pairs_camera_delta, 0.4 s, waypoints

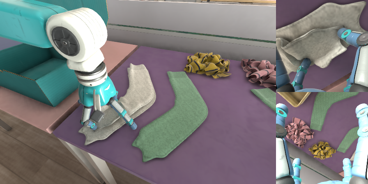R 469 -169 62, 0 74 67, -93 -25 28, 126, tips 0 -73 123, 72 0 123, 0 72 123, -72 0 123. L -96 63 340, -1 74 68, -47 60 -65, 67, tips 0 42 123, 96 0 109, 0 -39 123, -92 0 113. Base. Head 22 42. Camera 1090, 0 -74 -67

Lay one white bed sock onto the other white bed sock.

R: position x=+0 y=+0 z=+0 middle middle_x=+0 middle_y=+0 middle_z=+0 ring ring_x=+0 ring_y=+0 ring_z=+0 | L: position x=-3 y=+4 z=-3 grip=-6 thumb thumb_x=+0 thumb_y=-6 thumb_z=-2 index index_x=-2 index_y=+0 index_z=+2 middle middle_x=+0 middle_y=+9 middle_z=-3 ring ring_x=-4 ring_y=+0 ring_z=-3
